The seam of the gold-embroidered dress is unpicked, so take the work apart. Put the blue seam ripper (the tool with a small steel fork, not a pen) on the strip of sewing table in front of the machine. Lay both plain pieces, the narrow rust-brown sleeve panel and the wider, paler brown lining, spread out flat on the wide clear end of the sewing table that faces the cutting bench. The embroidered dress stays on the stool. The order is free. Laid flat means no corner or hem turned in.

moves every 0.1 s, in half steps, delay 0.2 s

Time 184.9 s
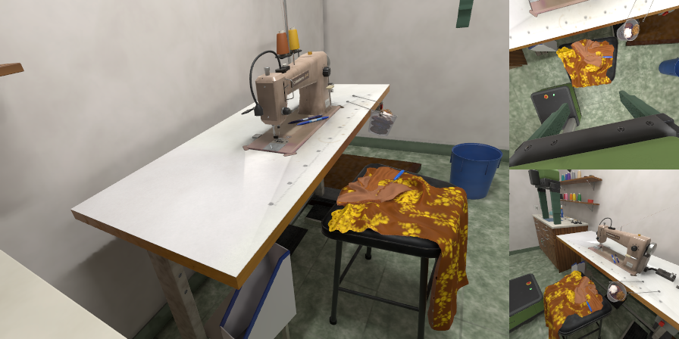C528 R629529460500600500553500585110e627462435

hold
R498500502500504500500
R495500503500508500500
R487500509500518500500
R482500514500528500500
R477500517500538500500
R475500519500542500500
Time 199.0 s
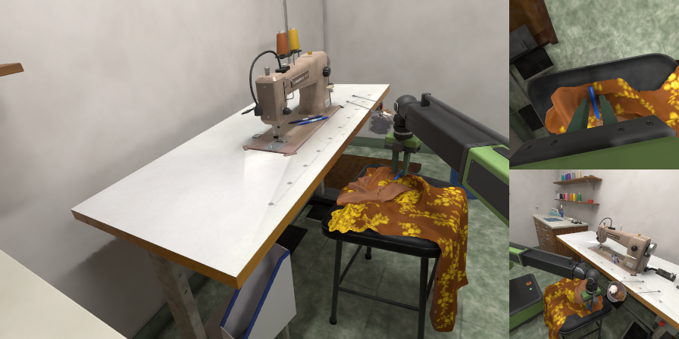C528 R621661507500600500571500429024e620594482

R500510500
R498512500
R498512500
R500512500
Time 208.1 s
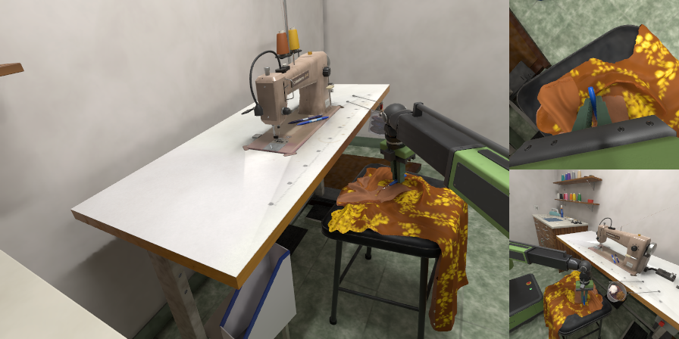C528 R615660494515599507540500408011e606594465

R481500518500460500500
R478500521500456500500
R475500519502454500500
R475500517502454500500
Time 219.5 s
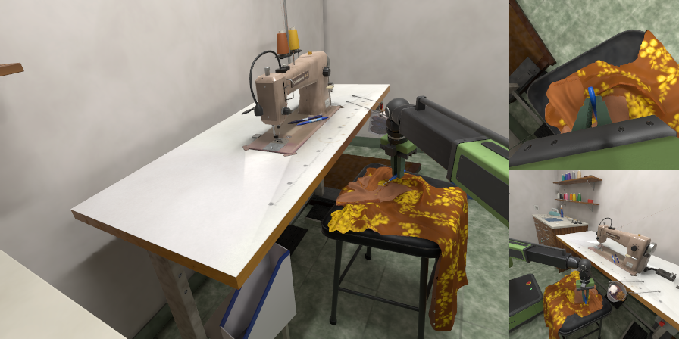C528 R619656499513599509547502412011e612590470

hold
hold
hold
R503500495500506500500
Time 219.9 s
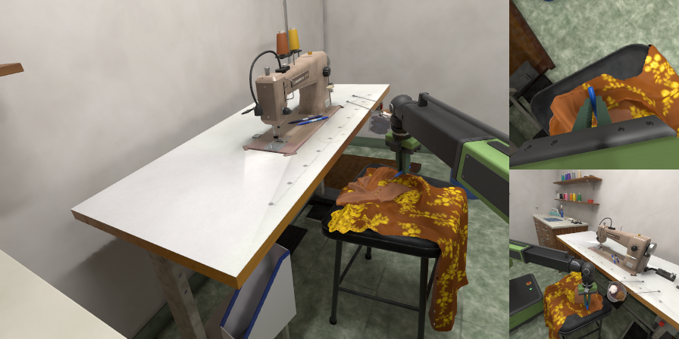C528 R623656502514599508547500412011e613590472

R506500489500514500500
R509500484500520500500
R509500484500522500500
R508500488
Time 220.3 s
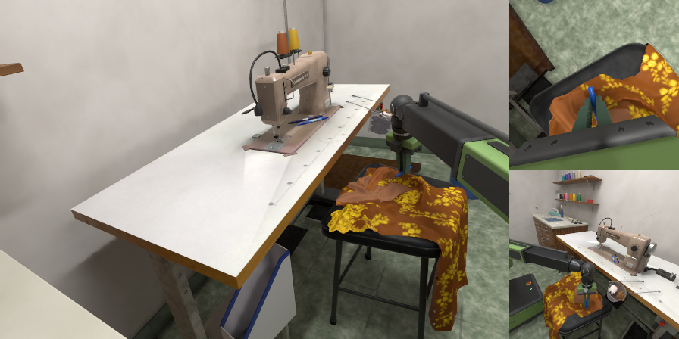C528 R623656501514599507543500410011e614590472

hold
hold
hold
hold
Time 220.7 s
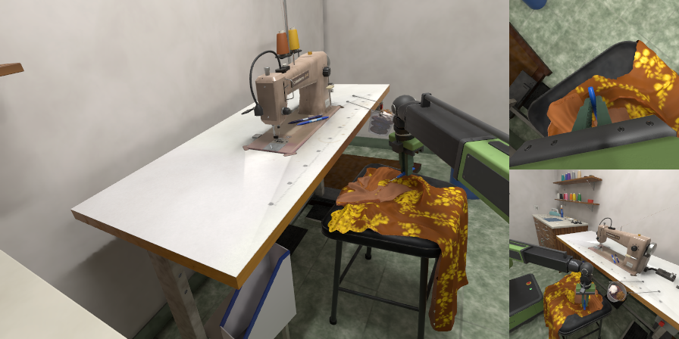C528 R624656499515599506536500407011e614590471

R500508500e500508502
R498520500e500520502
R500528500e500528502
R500524500e500524502
R500514500
hold
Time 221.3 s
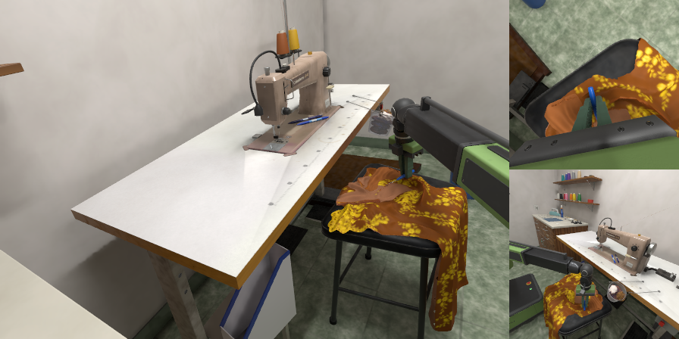C528 R624659499515599506536500407011e614593471

hold
hold
R494500499498502500500
R485500497
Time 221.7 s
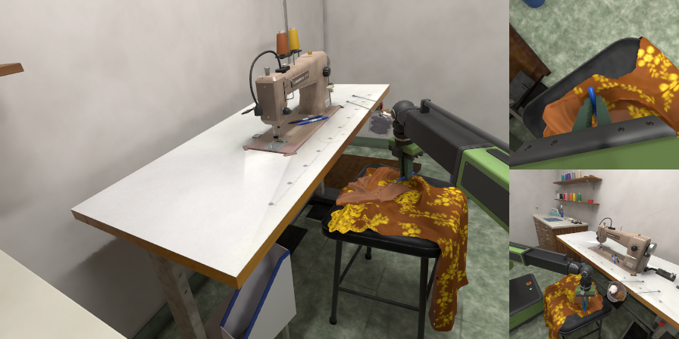C528 R624660499515599506536500407011e614594471

R478500494
R474500493
R474500495500492500500
R476500501500484502500
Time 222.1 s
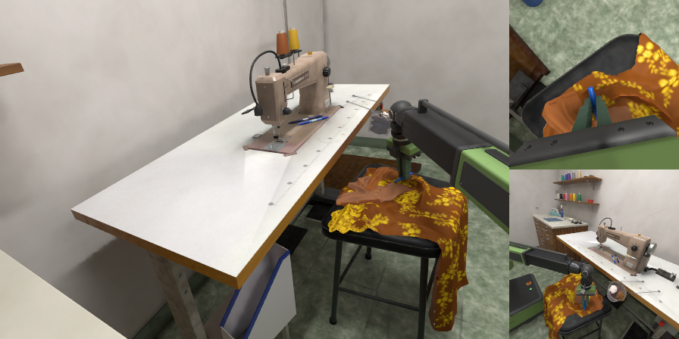C528 R621660499515599505535499406011e612594470

R477500509500474502500
R476500513500466502500
R477500517500460500500
R477500517500458500500
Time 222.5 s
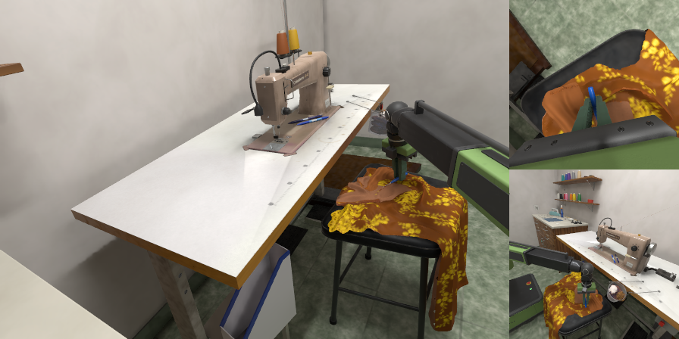C528 R617660499513599507546500411011e609594470

R475500515500458500500
R474500513500460500500
R475500509500464500500
R476500505500470500500
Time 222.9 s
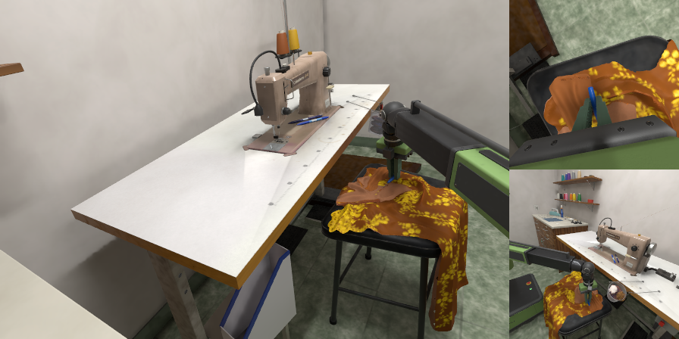C528 R613660502511599510567500425011e607594471

R479500496502480500500
R481500487
R482500481500496500500
R482500479
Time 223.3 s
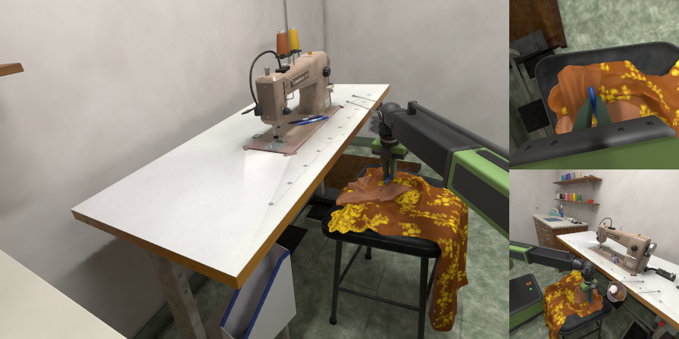C528 R609660502510599512576500435011e604594469

R482502481495500503500
R486502482491500508500
R491504487482500514500
R495504495479500518500
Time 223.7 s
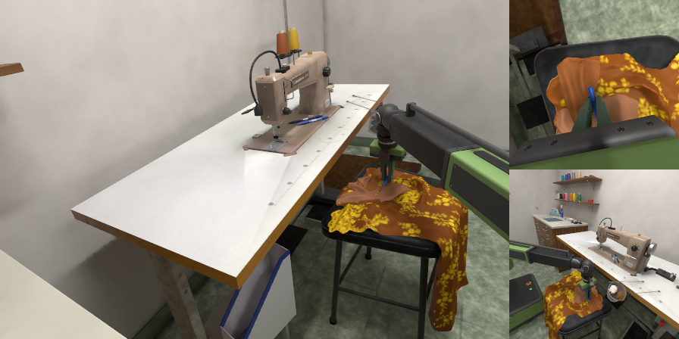C528 R607660499509599510577500436011e603594467

R498504500483500516500
hold
hold
hold
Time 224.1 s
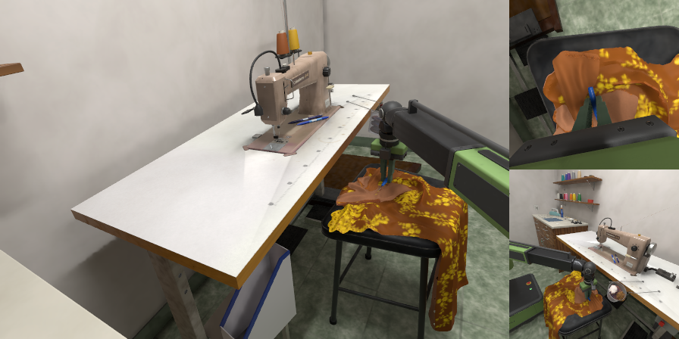C528 R606661498500600500577500436011e607594473

hold
R500504500
R500508500
R500510500
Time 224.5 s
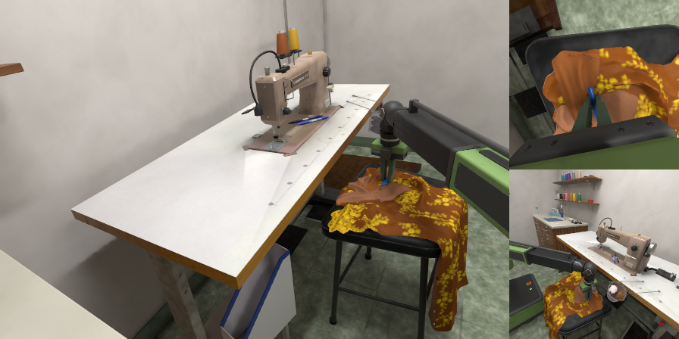C528 R606661498499600500577500436011e607594473

R500506500
hold
hold
hold
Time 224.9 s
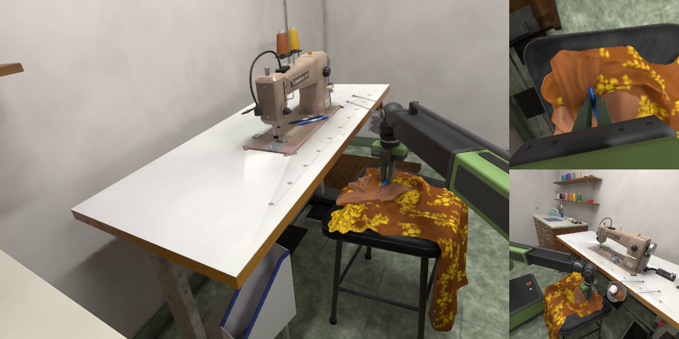C528 R606662498499600500577500436011e607595473

R500498500500500500513
hold
hold
hold
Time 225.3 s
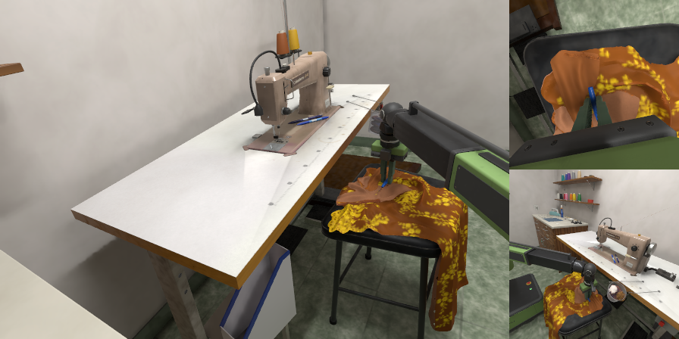C528 R606662498499600500577500436024e607595473

R500500500496500503500
R500500498491500506500
R498498498484500513500
R498494498477500519500
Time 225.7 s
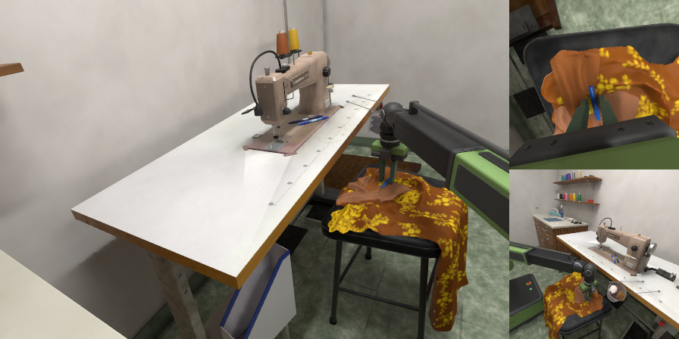C528 R606662498499600499577500436024e607595473

R498490498474500522500
R500486498470500524500
R498480498470500524500
R498474498470498524500
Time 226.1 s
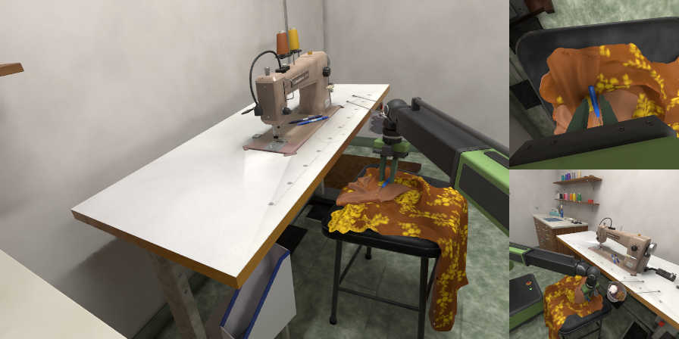C528 R606661498487598484577500436024e614595483

R498472498472498522500
R498472498475500519500
R498478498482500514500
hold
